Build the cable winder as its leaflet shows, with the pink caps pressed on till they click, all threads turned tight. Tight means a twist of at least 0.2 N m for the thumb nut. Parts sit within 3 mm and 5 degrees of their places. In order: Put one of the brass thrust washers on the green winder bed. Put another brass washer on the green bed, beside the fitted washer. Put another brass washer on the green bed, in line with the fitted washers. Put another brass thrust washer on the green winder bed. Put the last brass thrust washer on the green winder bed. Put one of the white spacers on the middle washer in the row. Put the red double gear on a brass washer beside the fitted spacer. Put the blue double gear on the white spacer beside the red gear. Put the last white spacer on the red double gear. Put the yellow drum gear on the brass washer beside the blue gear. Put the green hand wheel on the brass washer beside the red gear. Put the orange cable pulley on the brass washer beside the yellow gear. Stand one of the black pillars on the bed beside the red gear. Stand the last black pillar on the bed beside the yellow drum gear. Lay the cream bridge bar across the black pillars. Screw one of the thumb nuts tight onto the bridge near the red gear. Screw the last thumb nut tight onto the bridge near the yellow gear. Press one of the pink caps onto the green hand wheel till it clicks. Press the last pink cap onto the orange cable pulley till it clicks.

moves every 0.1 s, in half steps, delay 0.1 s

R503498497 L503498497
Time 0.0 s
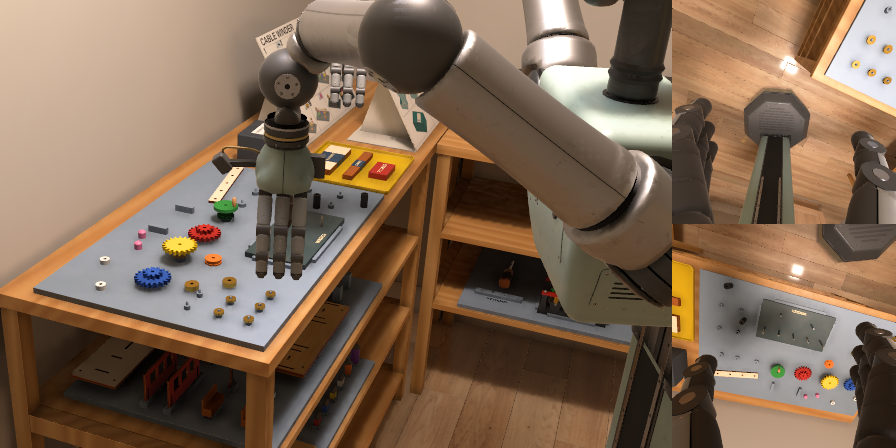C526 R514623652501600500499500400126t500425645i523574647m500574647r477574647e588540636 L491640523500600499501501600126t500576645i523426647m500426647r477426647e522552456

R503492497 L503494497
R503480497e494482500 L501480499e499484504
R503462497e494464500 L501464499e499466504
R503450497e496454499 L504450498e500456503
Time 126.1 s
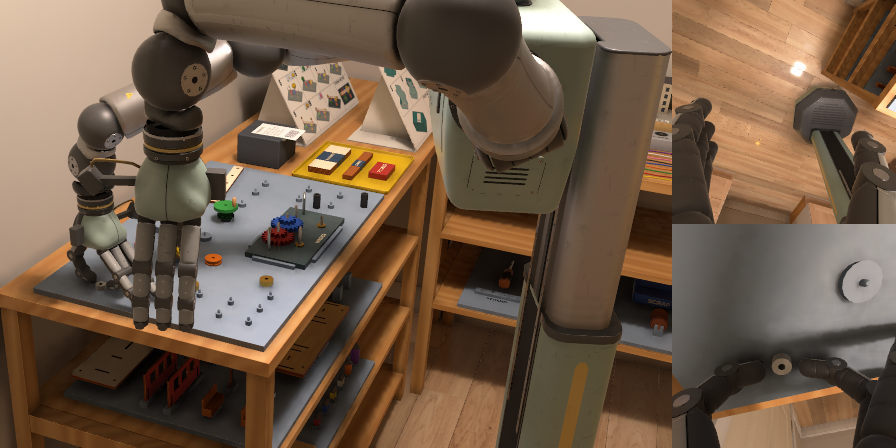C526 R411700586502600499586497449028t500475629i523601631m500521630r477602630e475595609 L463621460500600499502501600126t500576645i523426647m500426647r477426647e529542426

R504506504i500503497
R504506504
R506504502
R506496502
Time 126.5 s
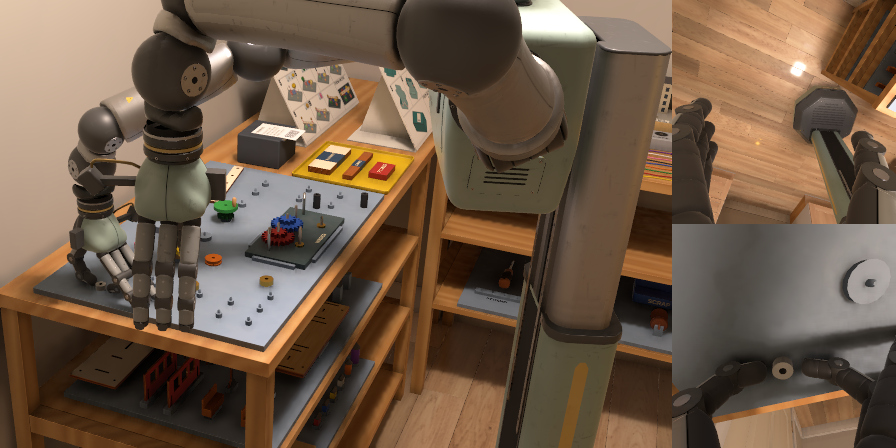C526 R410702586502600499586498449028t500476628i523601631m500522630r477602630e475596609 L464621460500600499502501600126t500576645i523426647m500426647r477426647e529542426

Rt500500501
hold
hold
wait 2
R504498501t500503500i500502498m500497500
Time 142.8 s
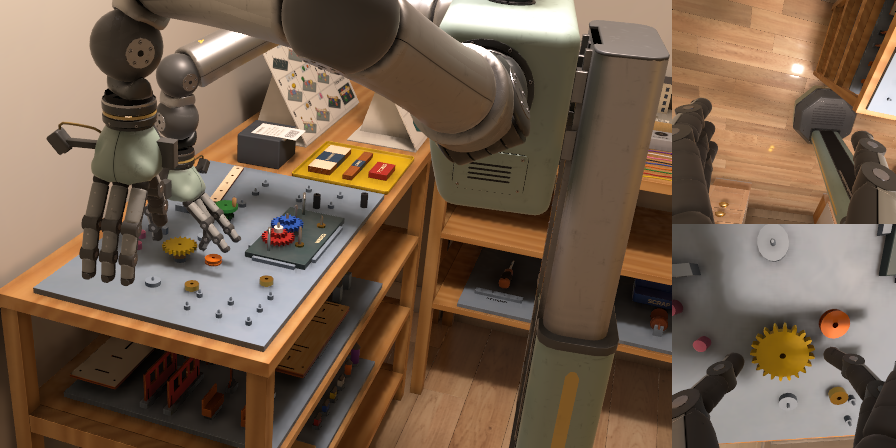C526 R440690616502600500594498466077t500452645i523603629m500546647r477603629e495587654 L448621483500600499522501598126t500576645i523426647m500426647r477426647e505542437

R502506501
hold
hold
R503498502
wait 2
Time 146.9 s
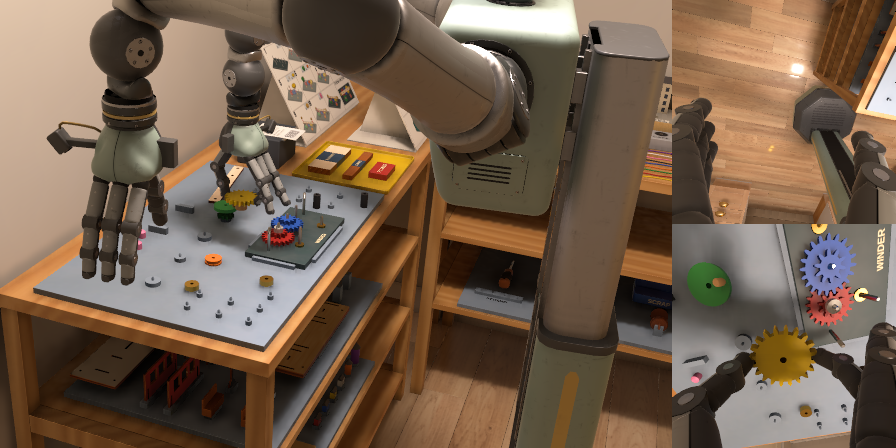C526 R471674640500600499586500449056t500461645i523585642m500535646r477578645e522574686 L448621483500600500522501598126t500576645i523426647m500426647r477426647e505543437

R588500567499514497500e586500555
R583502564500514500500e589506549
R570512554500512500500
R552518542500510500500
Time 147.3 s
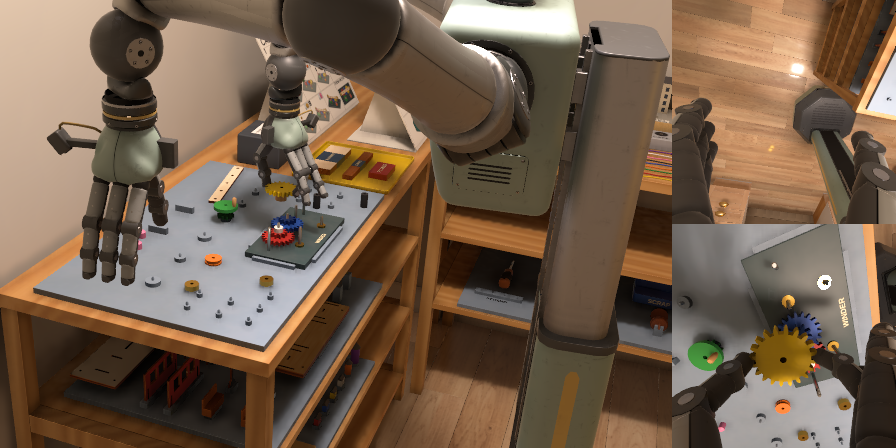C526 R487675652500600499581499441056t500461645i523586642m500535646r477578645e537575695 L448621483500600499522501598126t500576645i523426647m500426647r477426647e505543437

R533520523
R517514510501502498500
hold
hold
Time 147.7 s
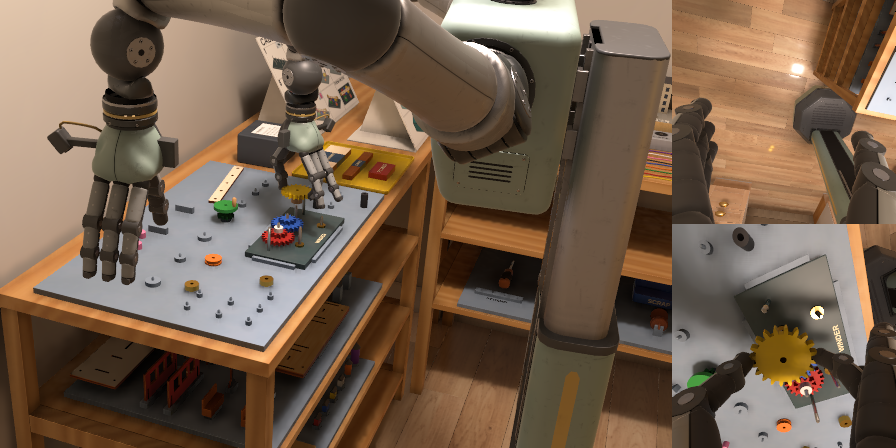C526 R493679657501600499579499439056t500461645i523586642m500535646r477578645e546578699 L448621483500600499522501598126t500576645i523426647m500426647r477426647e505542437

hold
R502498501
hold
R500500500
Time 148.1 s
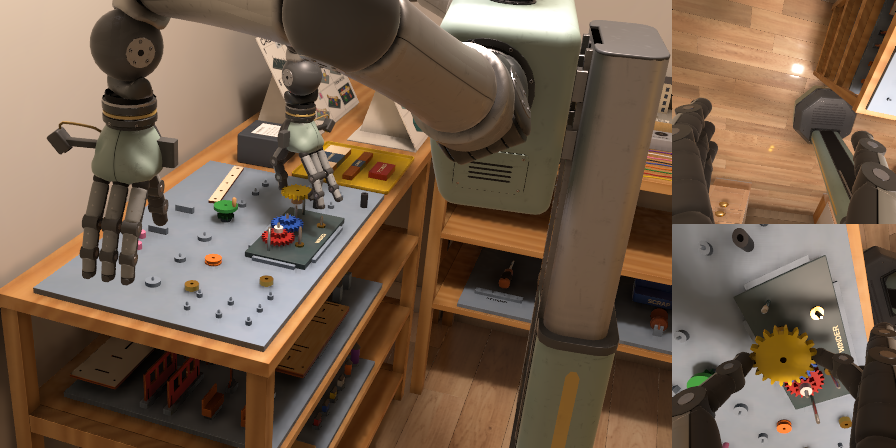C526 R493679657501600499579499439056t500461645i523586642m500535646r477578645e546578699 L448621483500600499522501598126t500576645i523426647m500426647r477426647e505542437

R500502500
R500504500
R501506498
R503506499
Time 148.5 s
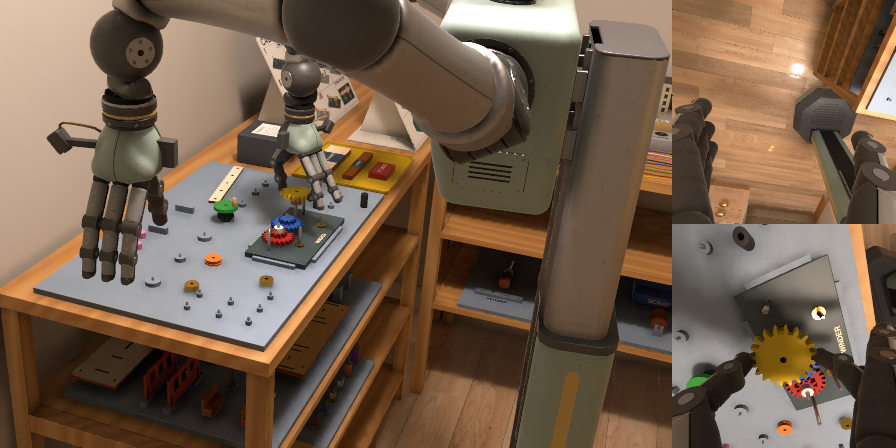C526 R492680657501600499579498439056t500461645i523586642m500535646r477578645e545578698 L448621483500600499522501598126t500576645i523426647m500426647r477426647e505542437

R502504501
R502504501
R503506499
R503508499
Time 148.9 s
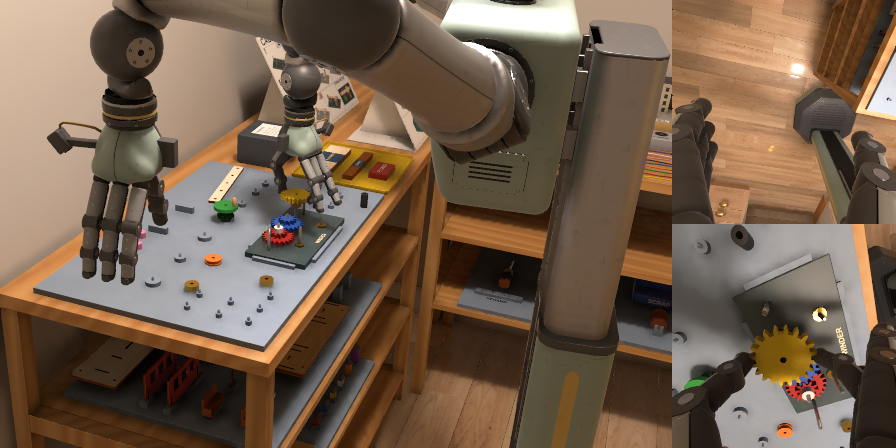C526 R492681657501600499579498439056t500461645i523586642m500535646r477578645e545578698 L448621483500600499522501598126t500576645i523426647m500426647r477426647e505542437

R500508500
R500510500
R503510499
R503510499
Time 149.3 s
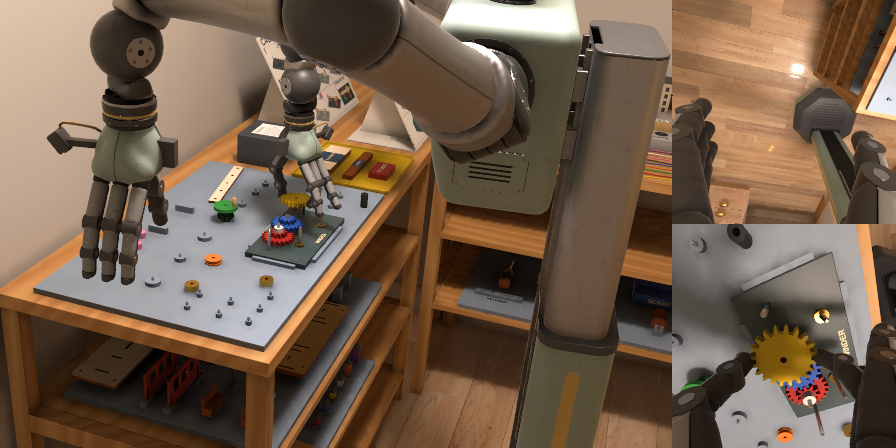C526 R492683657501600499579499439056t500462645i523586642m500535646r477578645e544580698 L448621483500600499522501598126t500576645i523426647m500426647r477426647e505542437

R503510499
R502510501
R502510501
R503510499
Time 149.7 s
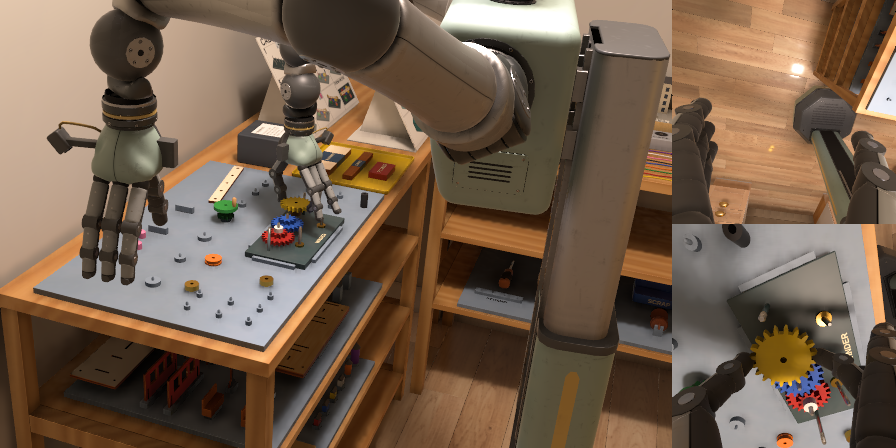C526 R492686657501600499579498439056t500462645i523586642m500535646r477578645e544581698 L448621483500600499522501598126t500576645i523426647m500426647r477426647e505542437

R502510501
R502510501
R502510501
R502510501
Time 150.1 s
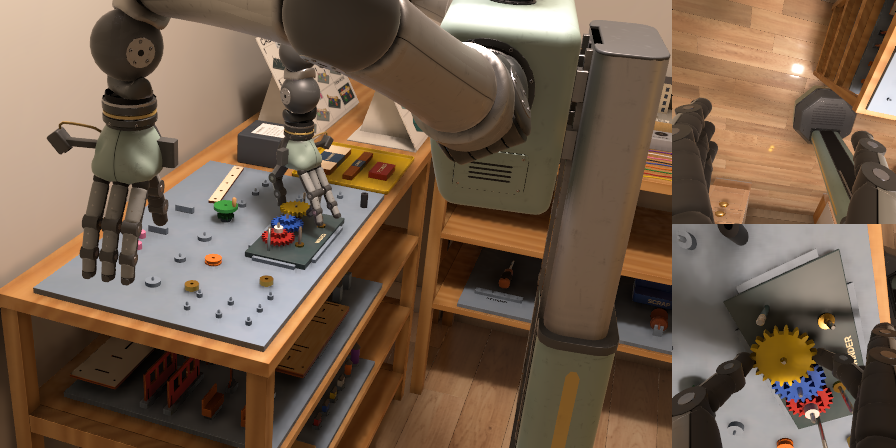C526 R492688657501600499579498439056t500462645i523586642m500535646r477578645e543582698 L448621483500600499522501598126t500576645i523426647m500426647r477426647e505542437

R502508501
R502506501
hold
R502498501
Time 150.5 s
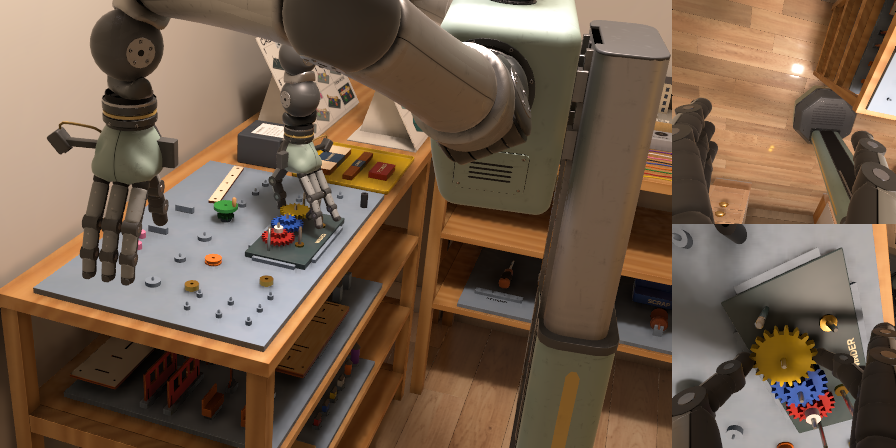C526 R492689657501600499579499439056t500462645i523586642m500535646r477578645e543582698 L448621483500600499522501598126t500576645i523426647m500426647r477426647e505542437

hold
hold
hold
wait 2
Rt500515497m500477495
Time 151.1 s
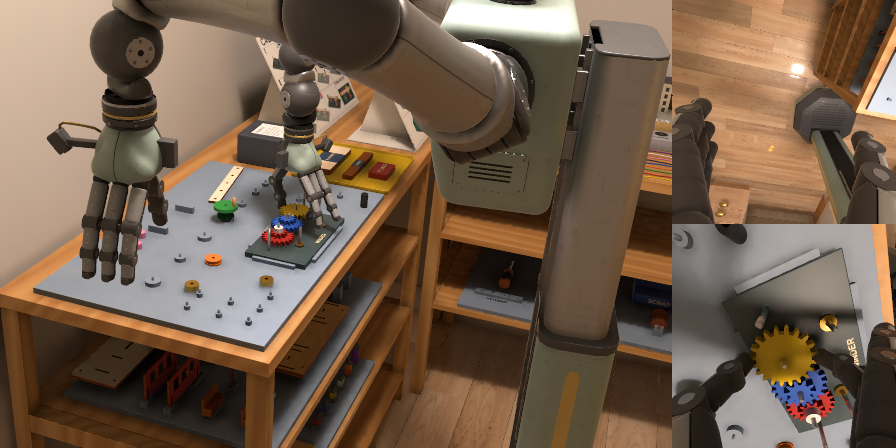C526 R492689657501600499579499439056t500462645i523586642m500535646r477578645e543582698 L448621483500600499522501598126t500576645i523426647m500426647r477426647e505542437

R503500499t500507499i500501499m500490499
Rt500499500i500501500m500499500
Rm500501500
Rt500499500
hold
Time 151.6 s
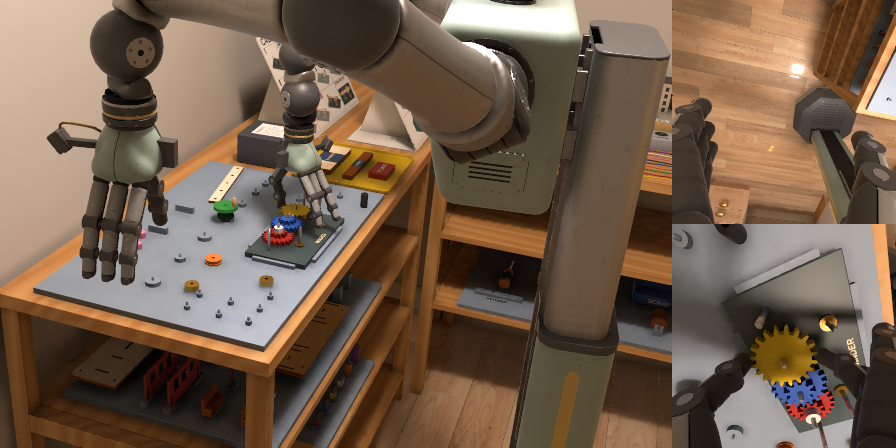C526 R492689657501600499579499439060t500460645i523586642m500537647r477578645e543582698 L448621483500600499522501598126t500576645i523426647m500426647r477426647e505542437

Rt500498500m500501500r500502499
Rt500494500i500503498m500505500r500506497
Rt500490500i500509493m500510500r500514492
Rt500489500i500511492m500512500r500516491
Rt500493500i500511492m500508500r500516490
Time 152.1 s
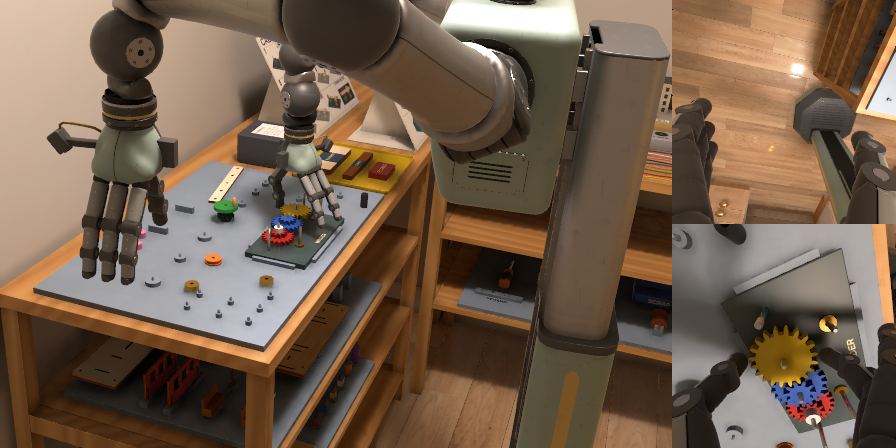C526 R492689657501600499579498439072t500454645i523591638m500544647r477586641e543582698 L448621483500600499522501598126t500576645i523426647m500426647r477426647e505542437

Rt500497500i500509493r500512491
Rr500507494
R502494501r500504496
R502488501i500502498
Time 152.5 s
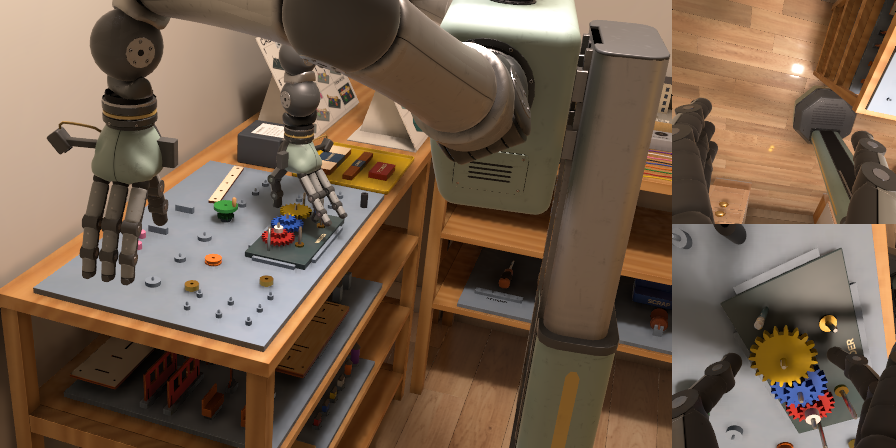C526 R492689657501600499579498439082t500450645i523601631m500549647r477598633e543582698 L448621483500600499522501598126t500576645i523426647m500426647r477426647e505542437

R501472498
R501456498r500507494
R497450501
R495458501500502500500i500503497r500504496
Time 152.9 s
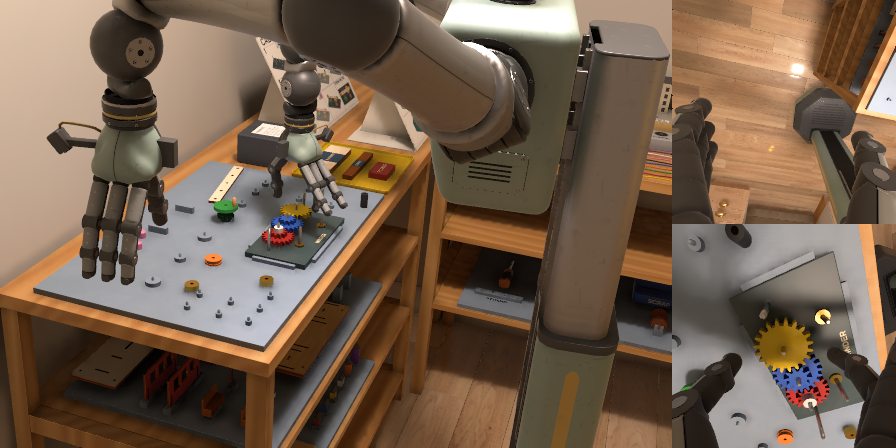C526 R492681657501600499579499439082t500450645i523601631m500549647r477601631e545579698 L448621483500600499522501598126t500576645i523426647m500426647r477426647e505542437

R477474503500510500500
R455488506500516500500
R432496509500524500500r500504497
R413498510500530500500r500504496e435492472
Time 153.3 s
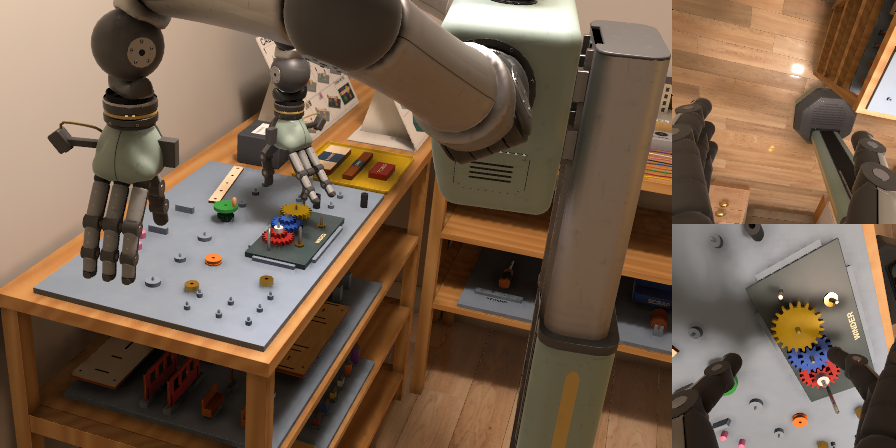C526 R483678659501600499571499430082t500450645i523601631m500549647r477599633e539578696 L448621483500600499522501598126t500576645i523426647m500426647r477426647e505542437

R403498511500534500500r500504496
R402500513500536500500r500504497
R417508512500530500500r500502498
R438516508501522503500r500504496
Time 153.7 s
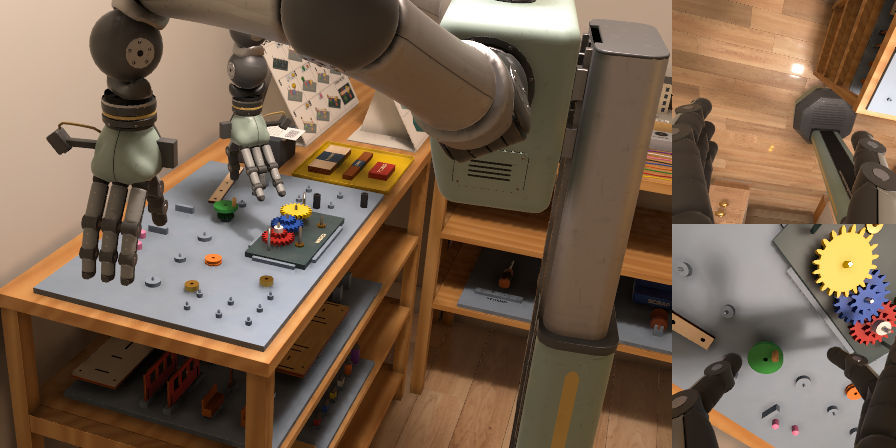C526 R464678661501600498554498416082t500450645i523601631m500549647r477601631e528578690 L448621483500600499522501598126t500576645i523426647m500426647r477426647e505542437

R459516506501516503500r500501499
R481512505r500501499
R495506501
R502502501500502500500
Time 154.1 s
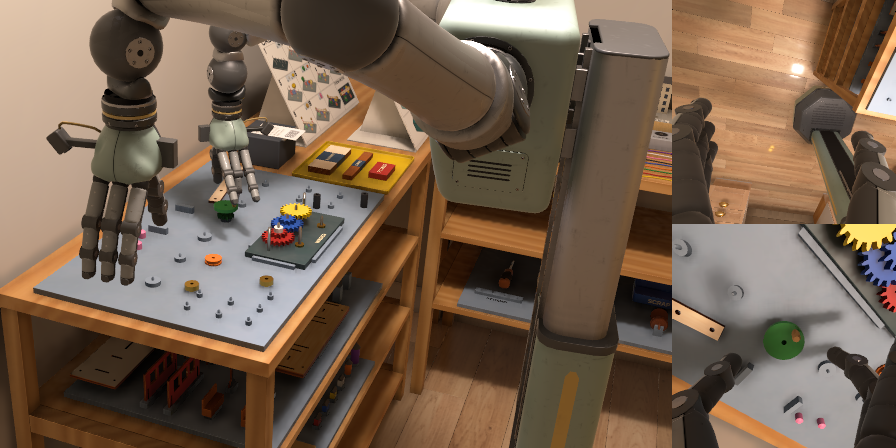C526 R456682662501600498546498411082t500450645i523601631m500549647r477602629e521580685 L448621483500600499522501598126t500576645i523426647m500426647r477426647e505542437

R503500499
hold
hold
hold
R503502499502492501500t500502500i500502498m500498500
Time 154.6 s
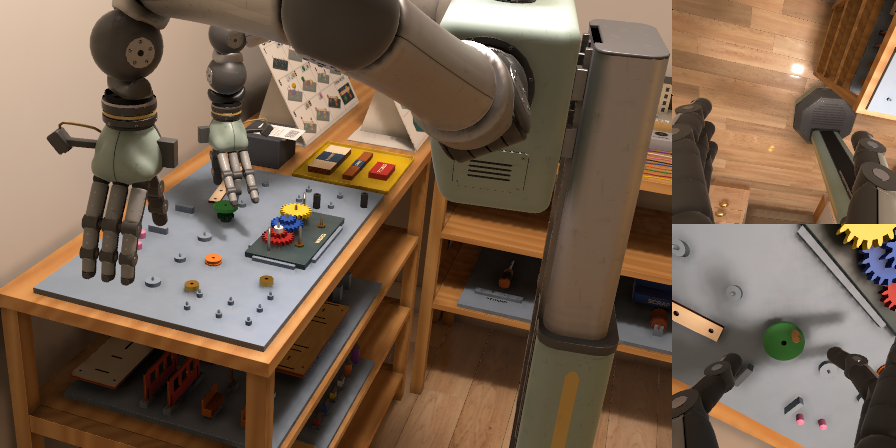C526 R456682662501600498545498411082t500450645i523601631m500549647r477602629e520581685 L448621483500600499522501598126t500576645i523426647m500426647r477426647e505542437

R504508498502488501500t500506500m500494500
R504518498500492500500t500509500m500491500
R503528499t500501500i500502498m500497500
R502530501t500506500i500501499m500490500r500497503
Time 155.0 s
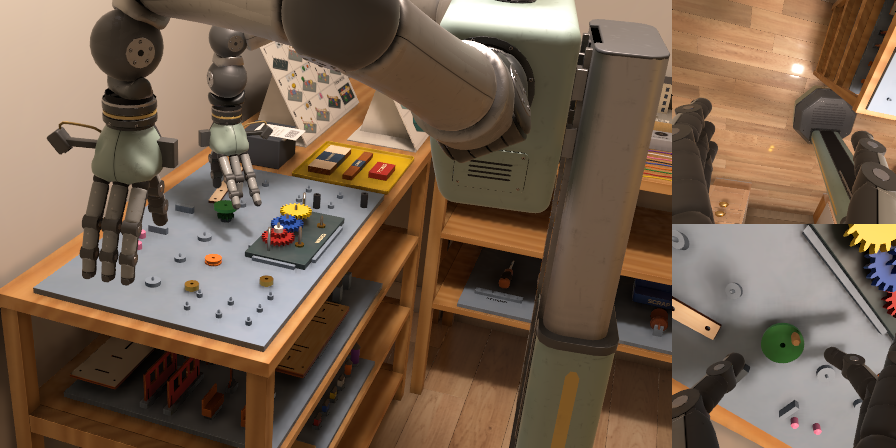C526 R456684661501600499550499413074t500454645i523600631m500545647r477602629e520581685 L448621483500600499522501598126t500576645i523426647m500426647r477426647e505542437

R502526501t500498500i500503498m500498500r500501500
R502518501t500501500m500496500
R504510500t500503500r500501499
R503504499i500501499m500493499
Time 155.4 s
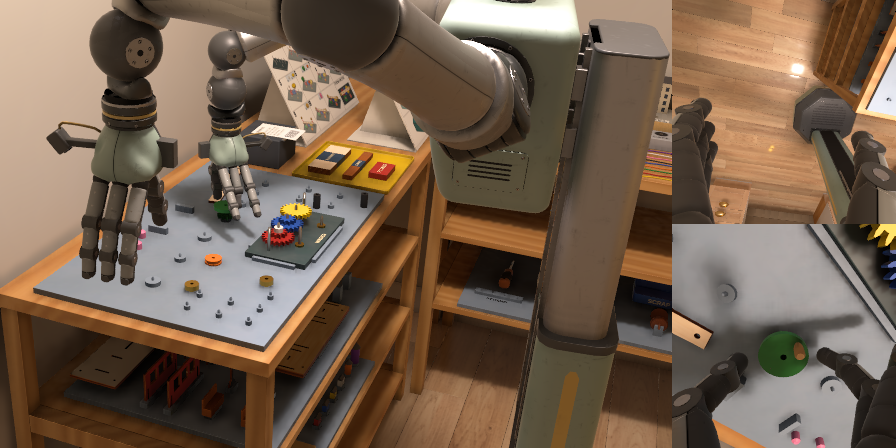C526 R456690662501600499550498413066t500455645i523601630m500539647r477602630e519585684 L448621483500600499522501598126t500576645i523426647m500426647r477426647e505542437

Rt500511499i500495504m500483497r500498502
Rt500502500i500501500m500501500r500501499
Rt500501500m500505501r500502498
Rm500510501r500502498
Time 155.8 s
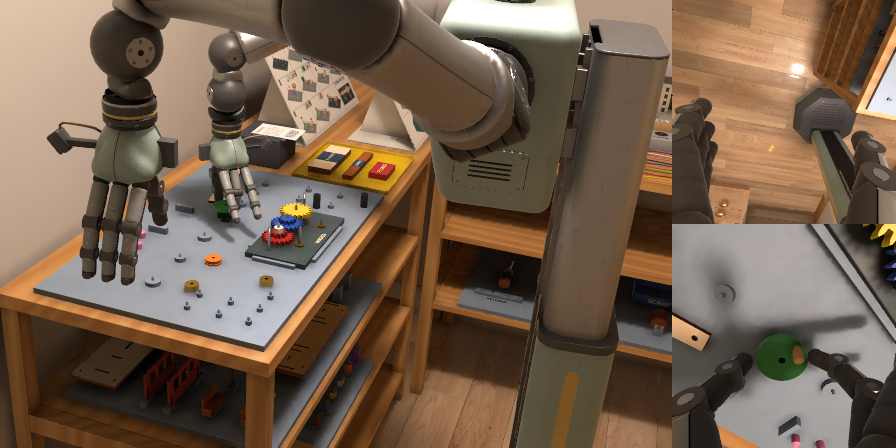C526 R456691661501600499550498413052t500462645i523600631m500531646r477601631e519585684 L448621483500600499522501598126t500576645i523426647m500426647r477426647e505542437

Rr500502498
Rm500502500r500503497
Rr500503497
R503498499
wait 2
R500498500t500502500m500498500r500502498
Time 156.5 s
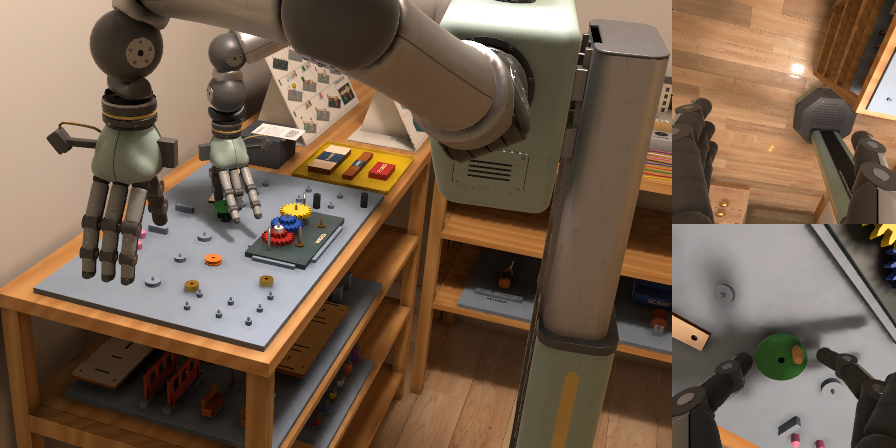C526 R456691661501600499550498413061t500460645i523602629m500539647r477600631e519585684 L448621483500600499522501598126t500576645i523426647m500426647r477426647e505542437

Rt500505500m500495500
Rt500509500m500491500
Rt500505500m500495500
Rt500505500m500495500
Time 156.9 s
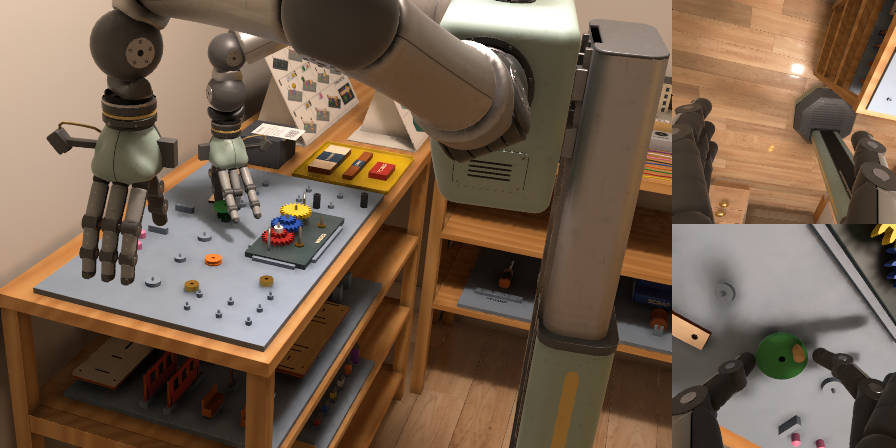C526 R456691661501600499550498413049t500466645i523602629m500533647r477600632e518585684 L448621483500600499522501598126t500576645i523426647m500426647r477426647e505542437

Rt500501500m500499500
Rt500506499i500498502m500491498r500502498
Rt500511497i500494505m500483496r500499501
Rt500515496m500478494r500495504
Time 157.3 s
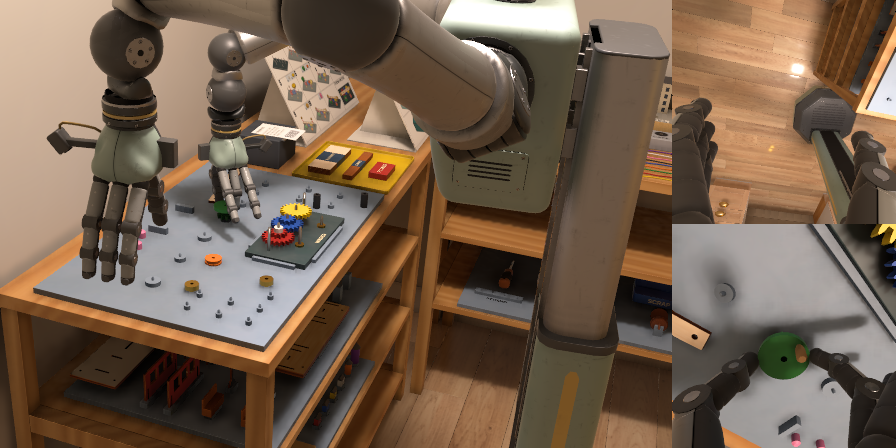C526 R456691661501600499550498413045t500467645i523602630m500530646r477599632e518585684 L448621483500600499522501598126t500576645i523426647m500426647r477426647e505542437

Ri500494505r500494505
Rt500515496i500494505m500479494r500493505
Ri500493505r500494504
Ri500493505
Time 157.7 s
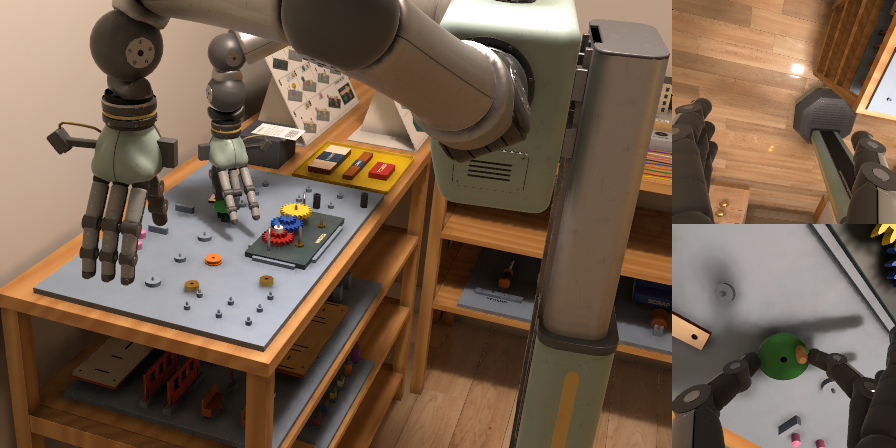C526 R456691661501600499550498413042t500469644i523594637m500529646r477591638e518585684 L448621483500600499522501598126t500576645i523426647m500426647r477426647e505542437

Ri500493504r500495503
R502498501i500493504r500494503
hold
R502492501i500493503r500495503
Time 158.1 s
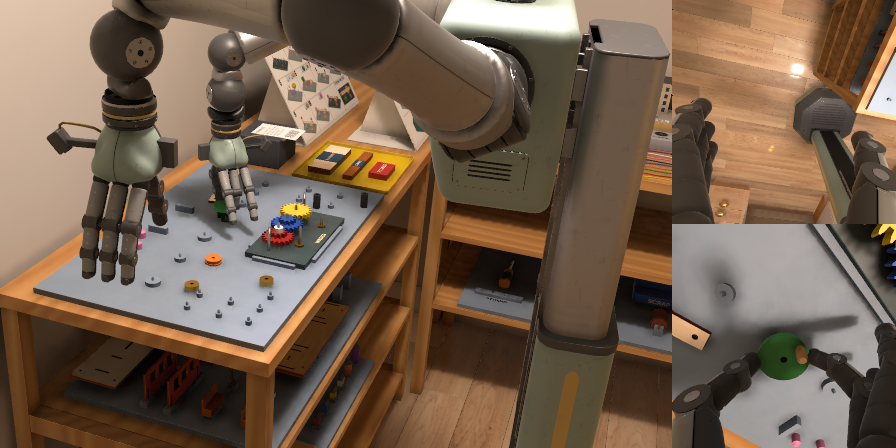C526 R456691661501600499550498413042t500469644i523585641m500529646r477585642e518585684 L448621483500600499522501598126t500576645i523426647m500426647r477426647e505542437

R503482499i500494503r500494503
R503460499e502476501
R505442499500498500500i500496502r500497501e505464507
R512432495500490500500r500497501
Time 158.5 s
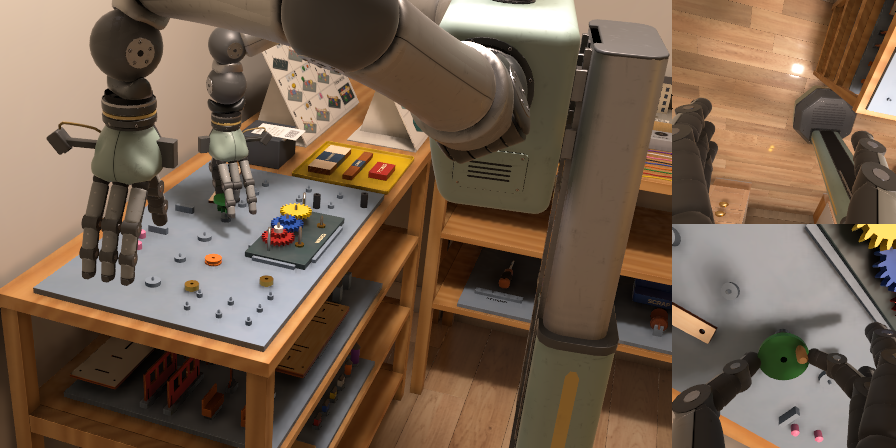C526 R456683661501600499550499414042t500469644i523580644m500529646r477580644e520580685 L448621483500600499522501598126t500576645i523426647m500426647r477426647e505542437

R522436485500478500500
R538454471500460500500
R554474459500442500500
R567490451500426500500
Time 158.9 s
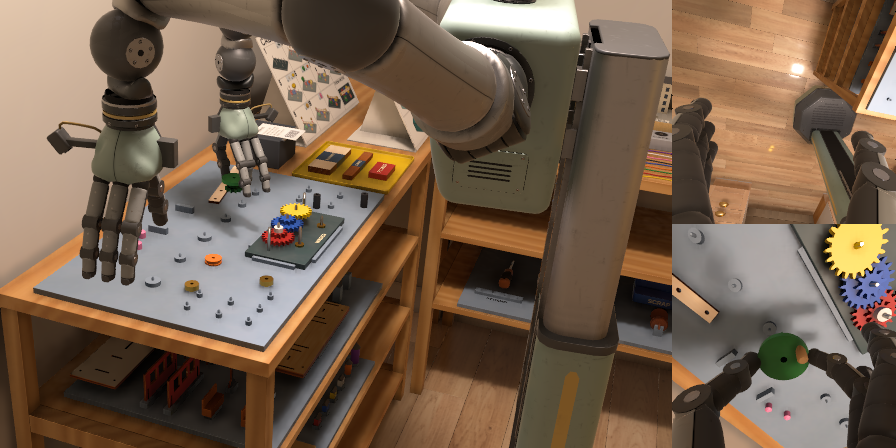C526 R463673656500600499573499431042t500469644i523578645m500529646r477578645e525575688 L448621483500600499522501598126t500576645i523426647m500426647r477426647e505542437

R579498444500416500500
R580500442500414500500e511488504
R581500440501412498500
R579500439500412500500
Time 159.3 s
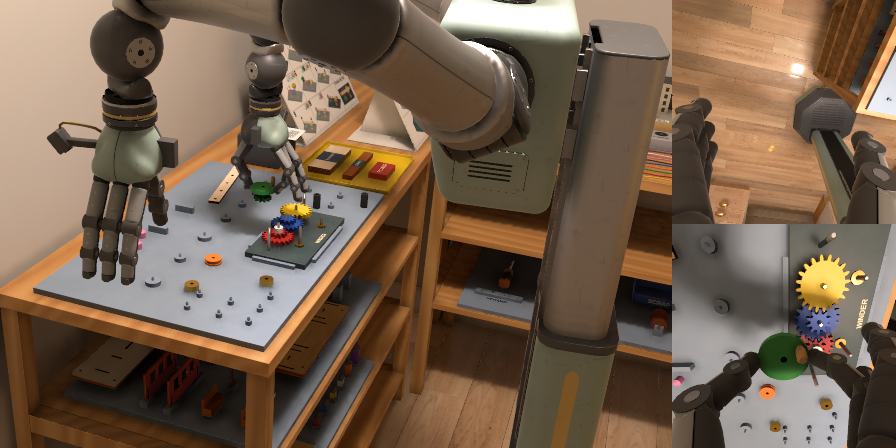C526 R480673644501600500599499489042t500469644i523578645m500529646r477578645e529572690 L448621483500600499522501598126t500576645i523426647m500426647r477426647e505542437

R574502444500416500500
R564510454500430500500
R551518465499446497500
R532520477499466497500
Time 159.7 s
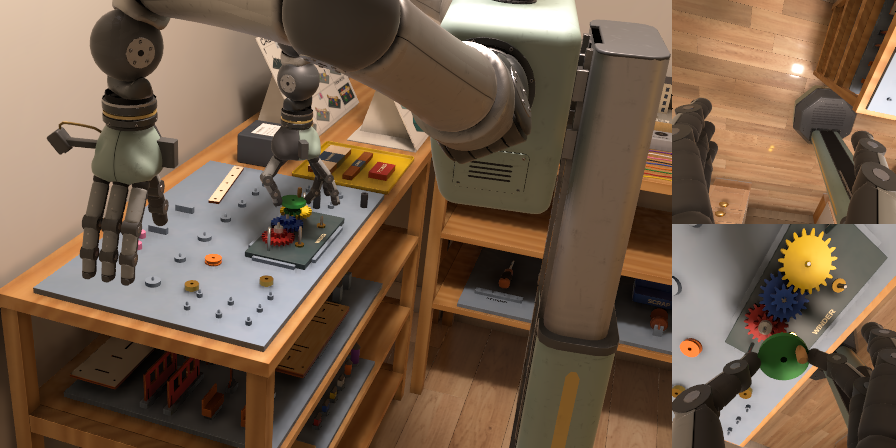C526 R493675634501600501593499537042t500469644i523578645m500529646r477578645e529573690 L448621483500600499522501598126t500576645i523426647m500426647r477426647e505542437

R515514490500484500500e491502495
R506508497
R503500499
hold
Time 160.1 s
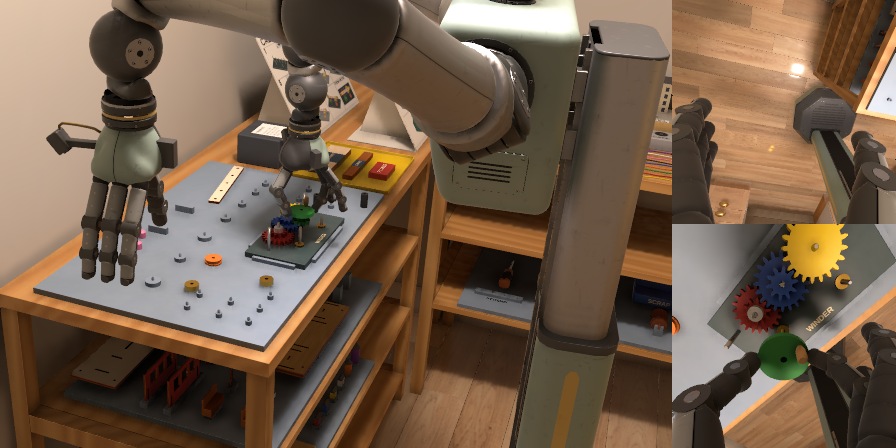C526 R495677632501600501588499548042t500469644i523578645m500529646r477578645e527574689 L448621483500600499522501598126t500576645i523426647m500426647r477426647e505542437

hold
R502500501500498500500
R502502501500492500500
R502504501500486500500
R502504501500488500500
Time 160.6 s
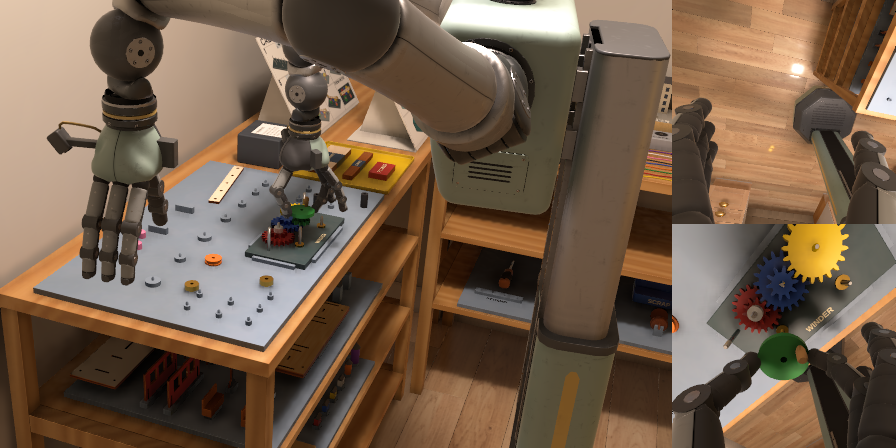C526 R495678632501600501586499551042t500469644i523578645m500529646r477578645e527574689 L448621483500600499522501598126t500576645i523426647m500426647r477426647e505542437

R503504499
R503506499
R502506501
R502506501
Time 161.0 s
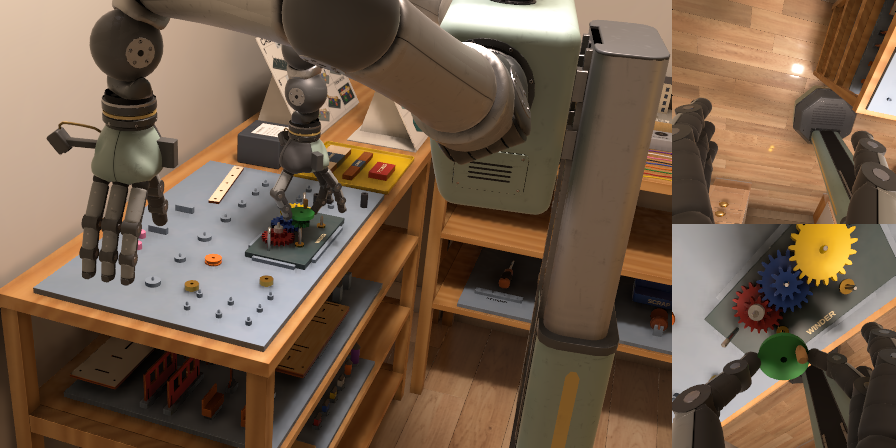C526 R495679632501600501584498554042t500469644i523578645m500529646r477578645e526575689 L448621483500600499522501598126t500576645i523426647m500426647r477426647e505542437

R503506499
R503506499
R502508501
R502510501
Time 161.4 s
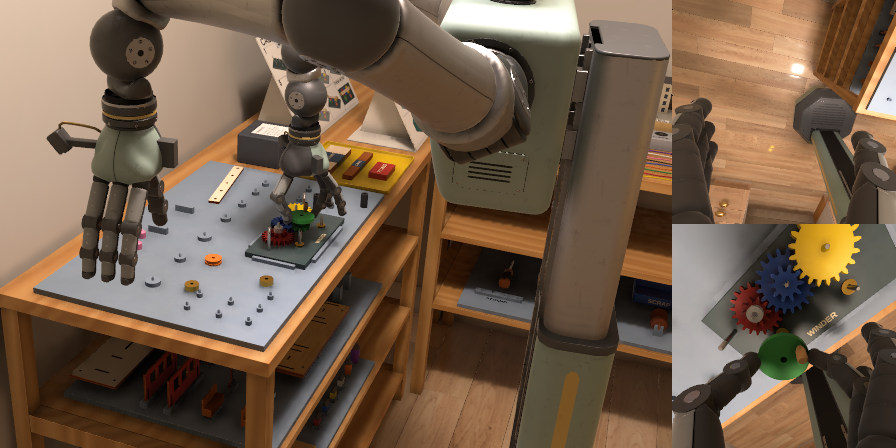C526 R495680632501600501584498554042t500469644i523578645m500529646r477578645e526575689 L448621483500600499522501598126t500576645i523426647m500426647r477426647e505542437

R502510501
R502510501
R503510499
R503508499
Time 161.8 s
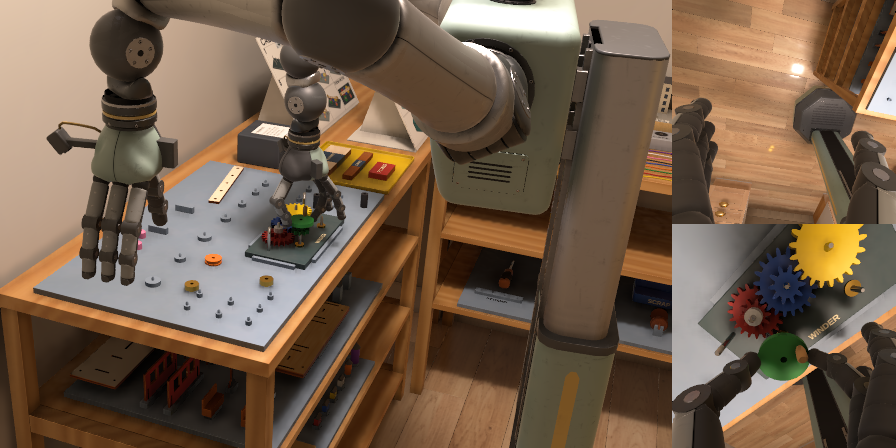C526 R495683632501600501584498554042t500469644i523578645m500529646r477578645e525577689 L448621483500600499522501598126t500576645i523426647m500426647r477426647e505542437

R502508501
R502510501
R502510501
R502510501
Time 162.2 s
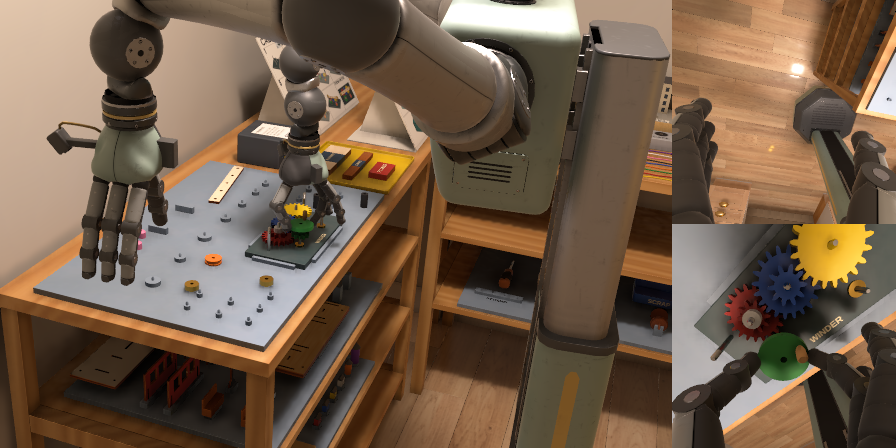C526 R495685632501600501584498554042t500469644i523578645m500529646r477578645e525579688 L448621483500600499522501598126t500576645i523426647m500426647r477426647e505542437

R502510501
R502510501
R503510502
R503510502
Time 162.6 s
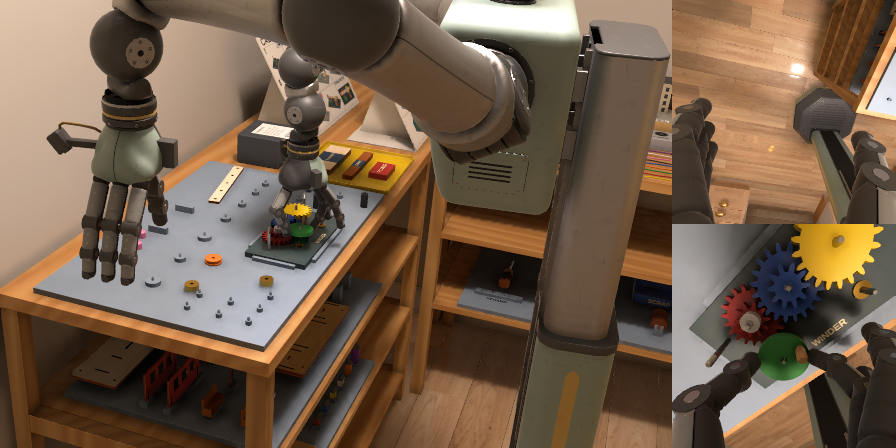C526 R495688632501600501584499554042t500469644i523578645m500529646r477578645e525580688 L448621483500600499522501598126t500576645i523426647m500426647r477426647e505542437

R503510502
hold
R502498501
hold
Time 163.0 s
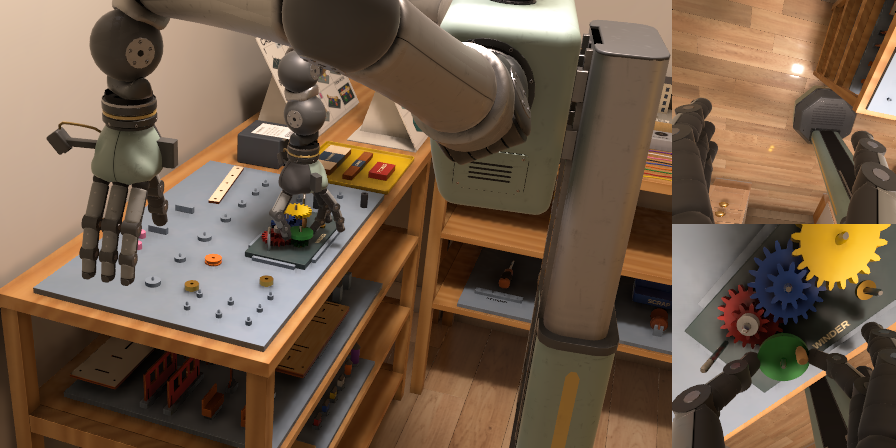C526 R495689632501600501584499554042t500469644i523578645m500529646r477578645e524580688 L448621483500600499522501598126t500576645i523426647m500426647r477426647e505542437

R502500501
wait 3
Rt500513497m500481495
Rt500506499m500491498
Rt500499500m500500501
Rm500501500
Rt500499500
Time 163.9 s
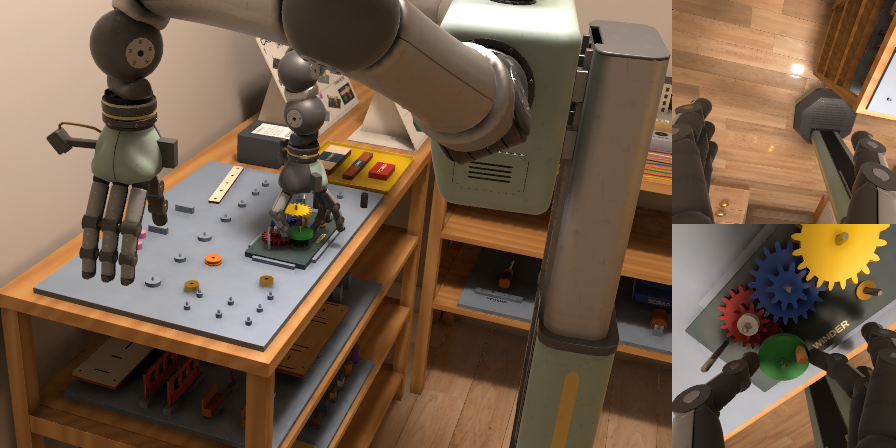C526 R495689632501600501584498554045t500468644i523578645m500530647r477578645e524580688 L448621483500600499522501598126t500576645i523426647m500426647r477426647e505542437

Rt500499500m500500499
Rt500498500m500501500
Rt500494500i500505498m500506500r500505498
Rt500491500i500513493m500508500r500513493
